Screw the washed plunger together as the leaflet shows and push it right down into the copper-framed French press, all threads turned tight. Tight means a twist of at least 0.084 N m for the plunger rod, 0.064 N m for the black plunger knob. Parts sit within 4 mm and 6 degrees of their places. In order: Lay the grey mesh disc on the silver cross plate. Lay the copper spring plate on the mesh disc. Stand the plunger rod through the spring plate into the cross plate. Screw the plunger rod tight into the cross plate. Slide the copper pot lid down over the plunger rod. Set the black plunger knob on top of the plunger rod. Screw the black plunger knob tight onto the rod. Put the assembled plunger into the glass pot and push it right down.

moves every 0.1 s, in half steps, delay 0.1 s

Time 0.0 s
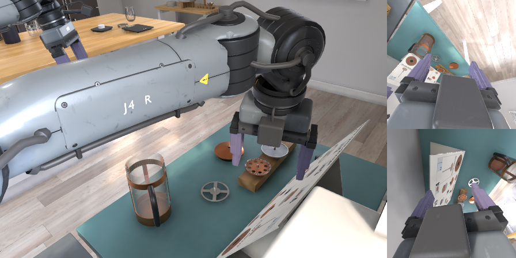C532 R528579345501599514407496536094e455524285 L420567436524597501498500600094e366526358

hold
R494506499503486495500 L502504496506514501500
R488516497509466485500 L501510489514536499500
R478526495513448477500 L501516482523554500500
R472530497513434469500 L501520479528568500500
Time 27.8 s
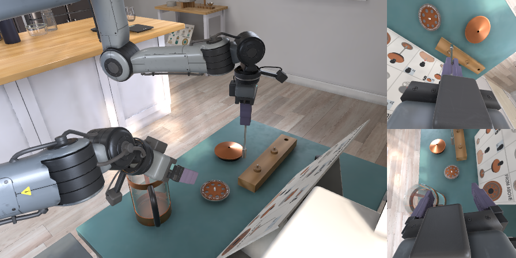C532 R485606379542571557580500440094e393556294 L526608425500600500527500596005e442563454

L406512424500496500500e487488561
L414522431498496501500e507490551
L443536454e507496518
L474546480501498502500e498504488
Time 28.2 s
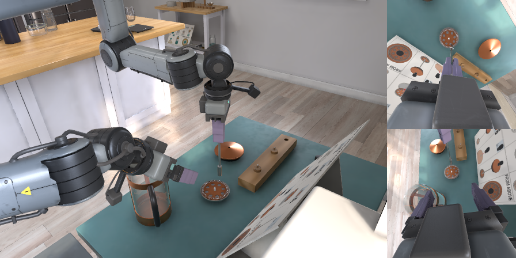C532 R485606379542571557580500440094e393556294 L509613411501600500524500597005e441562463

L492534493e493504482
L498514497e495502491
L498504501e499500498
hold
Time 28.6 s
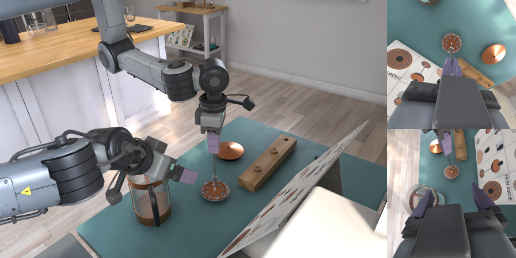C532 R485606379542571557580500440094e393556294 L508618410500600500523500597005e440562461

hold
hold
L501502502
L503508500
L502510499
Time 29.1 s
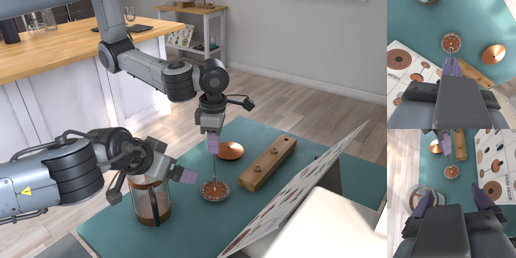C532 R485606379542571557580500440094e393556294 L508619410500600500523500597005e440562460

L499510498
L500510500
L500512500
L500510500e498502491
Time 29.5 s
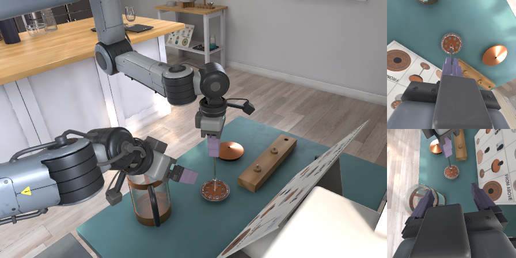C532 R485606379542571557580500440094e393556294 L508621410500600500523500597005e438562458

L500508500e502502493
L500508500e501502492
L500510500e498502491
L500500500e497500500
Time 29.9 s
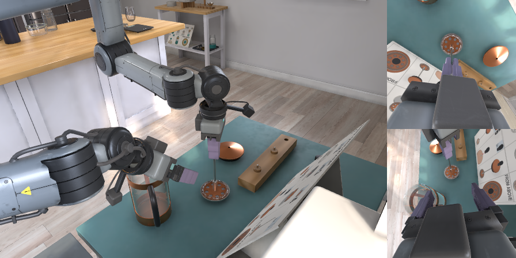C532 R485606379542571557580500440094e393556294 L508622410500600500523500597005e439563456

Le496500501
hold
hold
L500500500
hold
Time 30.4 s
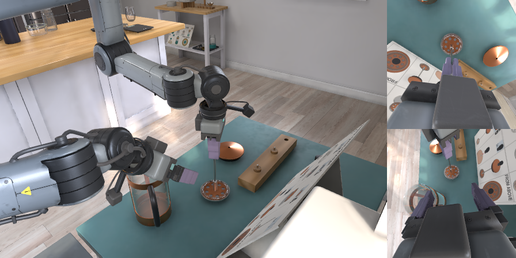C532 R485606379542571557580500440094e393556294 L508622410500600500523500597005e438563457

L500500500500512500500
L500502500500554500500
L500504500500596500500
L498508501500614500500
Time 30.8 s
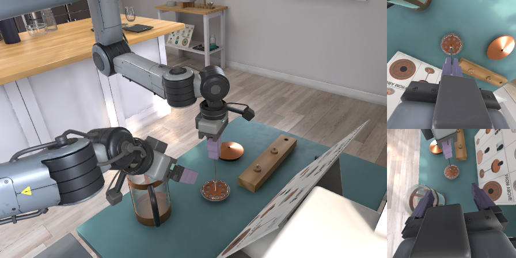C532 R485606379542571557580500440094e393556294 L508622410500600500559500581005e436562456

L497508500500616500500
L497510500501616502500
L497510500501616502500
L498510501498618501500
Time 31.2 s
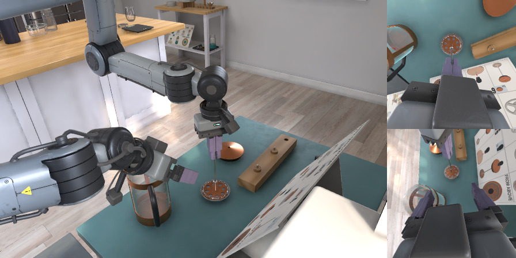C532 R485606379542571557580500440094e393556294 L508622410500600501600500505005e432562455

L497510500500618500500
L497510500500616500500
L497510500501618502500
L497510500501616502500
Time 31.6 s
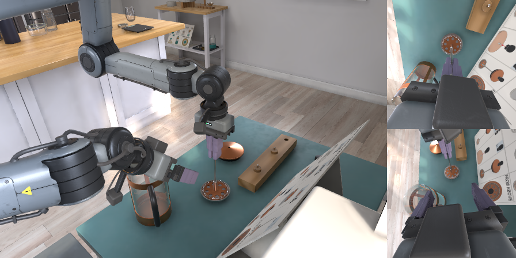C532 R485606379542571557580500440094e393556294 L508622410500600501566500425005e429562454

L498510501500616503500
L497510500500618500500
L496510501500618500500
L497510500500616500500
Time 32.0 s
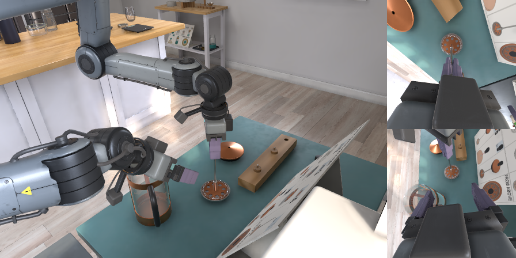C532 R485606379542571557580500440094e393556294 L508622410500600500482500402005e428562450

L498510501501616502500
L497510500501616502500
L497510500500618500500e515504483
L496510501500618500500
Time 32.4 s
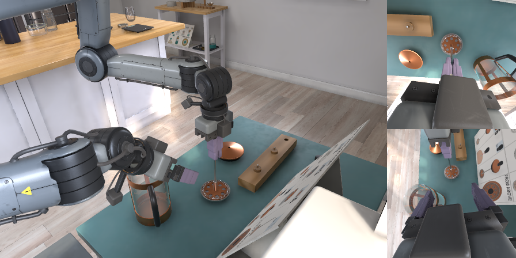C532 R485606379542571557580500440094e393556294 L508622410500600500412500453005e430563445

L498510501500616500500
L498510501500616500500
L497510500500616500500
L498510501500618500500e514502504
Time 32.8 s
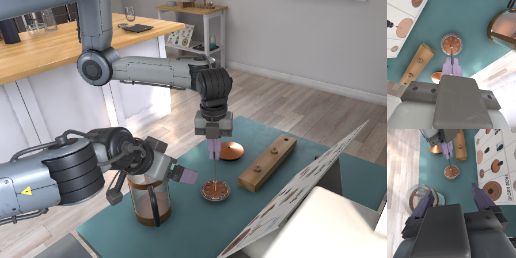C532 R485606379542571557580500440094e393556294 L508622410500600500413500549005e433563440

L498510501500618500500e505500516
L497510500500616500500e505502522
L498510501500616500500e504502517
L498510501500616500500e504502517
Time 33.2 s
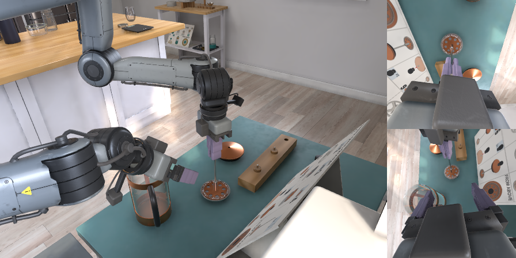C532 R485606379542571557580500440094e393556294 L508622410500600500473500596005e433563439

L497510500500606500500e505500519
L498510501500564500500e505500519
hold
hold
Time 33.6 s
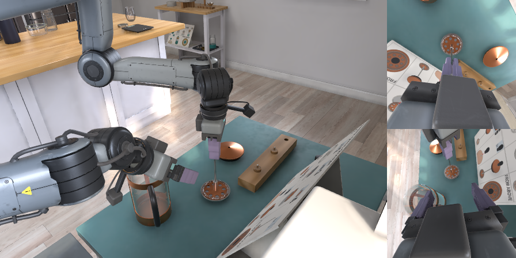C532 R485606379542571557580500440094e393556294 L508622410500600500523500597005e433563439

hold
L499500498500500500500
hold
hold
L501500502
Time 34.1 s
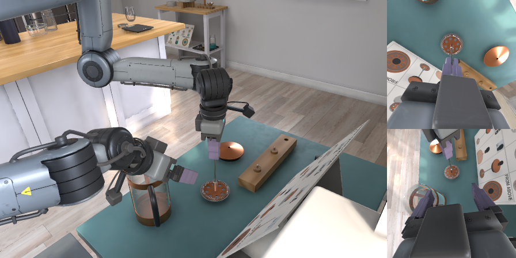C532 R485606379542571557580500440094e393556293 L508622410500600500524500597005e433563438

L501500502500500500510
L501500502500500500508
hold
L500500500
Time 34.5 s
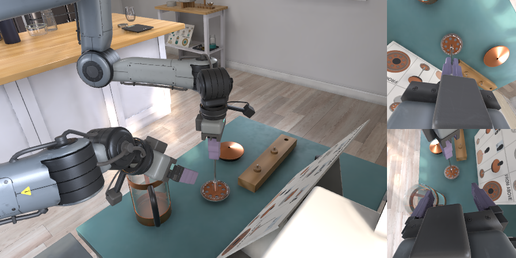C532 R485606379542571557580500440094e393556293 L508622410500600500523500597009e433563438

L500502500502494499500
L498504501502454499500
L498504501500408500500
L498502501499388498500
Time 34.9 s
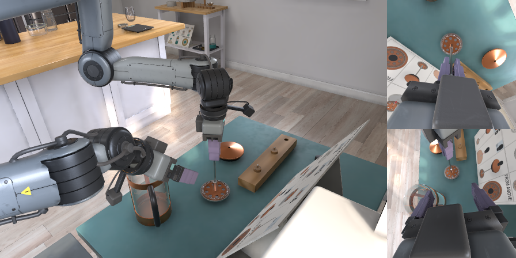C532 R485606379542571557580500440094e393556293 L508623410500600501498499600013e432563442

L499500498499386498500
L500496500500384500500
L502496499500384500500
L500498500502384499500
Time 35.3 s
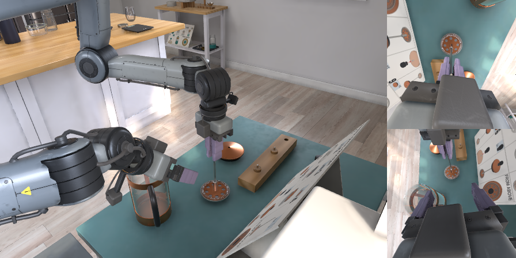C532 R485606379542571557580500440094e393556294 L508623410500600500421500561013e429562446

L500500500502386499500
L500500500500386500500
L500500500499384498500
L500500500500384497500
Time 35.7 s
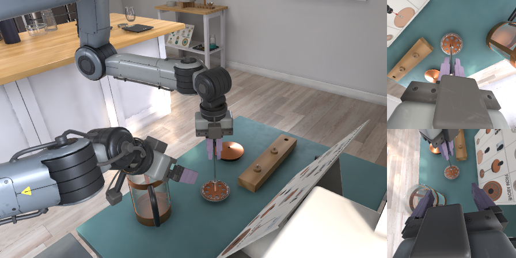C532 R485606379542571557580500440094e393556294 L508622410500600500403500477013e428562451

L500500500502384499500
L500500500500384500500
L500500500500384500500
L500500500500384500500
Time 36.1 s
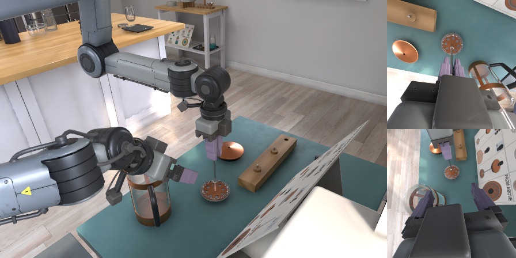C532 R485606379542571557580500440094e393556294 L508622410500600500458500409013e429562454

L501500502500386500500
L500500500502386499500
L500500500502384499500
L500500500499384498500
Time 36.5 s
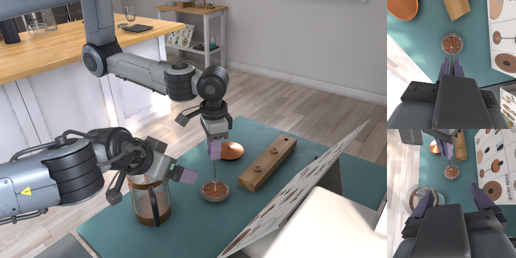C532 R485606379542571557580500440094e393556294 L508622410500600501544501410013e433562456

L500502500499384498500
L500502500500384500500
L500500500500384500500
L500498500500384500500
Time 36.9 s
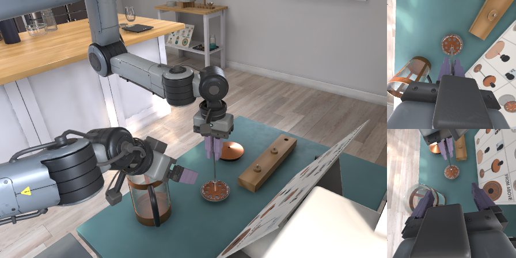C532 R485606379542571557580500440094e393556294 L508623410500600500598500479013e437563456

L500500500500386500500
L500500500500386500500
L500500500501384502500e521500504
L500500500501384502500e508500504
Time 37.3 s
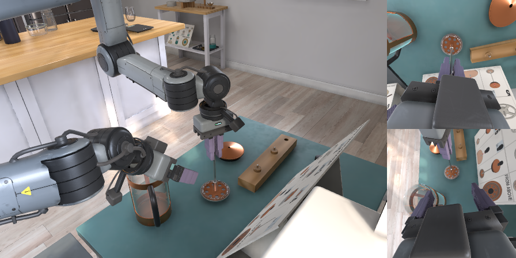C532 R485606379542571557580500440094e393556294 L508622410500600500578500563013e442563456

L500502500502390499487e502500503
L500500500502430499500
L500500500500474500500
hold
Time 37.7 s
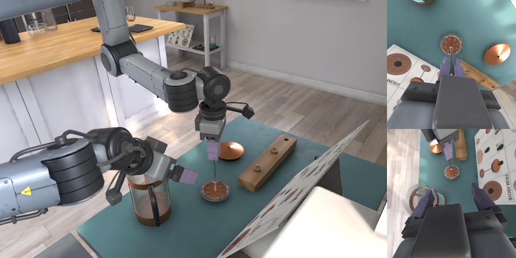C532 R485606379542571557580500440094e393556294 L508622410500600501524499597011e443563457

hold
hold
L500500500500506500500
L500502500500546500500
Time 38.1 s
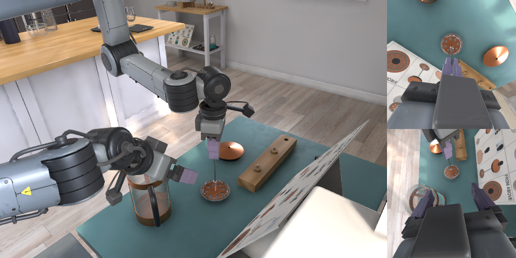C532 R485606379542571557580500440094e393556294 L508622410500600500525500597005e443563457

L500506500500592500500
L498508501501612502500
L497510500501616502500
L497510500500616500500
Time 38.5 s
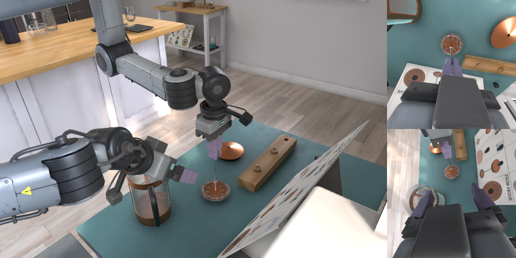C532 R485606379542571557580500440094e393556294 L508622410500600500580500561005e437563456

L497510500500618500500
L497510500501618502500
L497510500501618502500
L496510501500618500500
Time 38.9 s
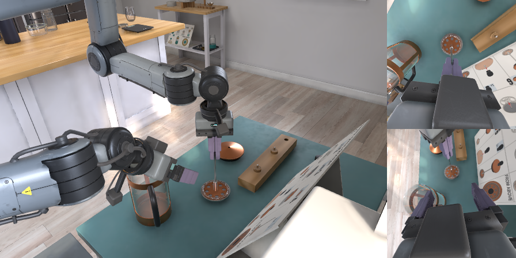C532 R485606379542571557580500440094e393556294 L509622410500600500597500476005e432562456

L496510501500616500500
L497510500501616502500
L498510501501618502500
L496510501501618502500
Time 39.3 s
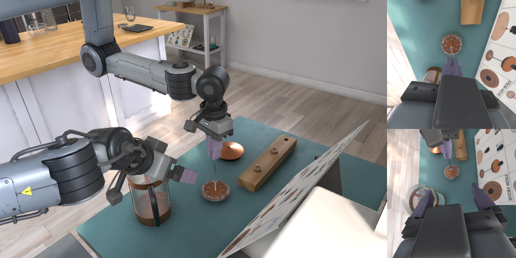C532 R485606379542571557580500440094e393556294 L509623410500600500542500409005e429562453

L496510501500618500500
L497510500500618500500
L497510500501616502500
L498510501501616502500
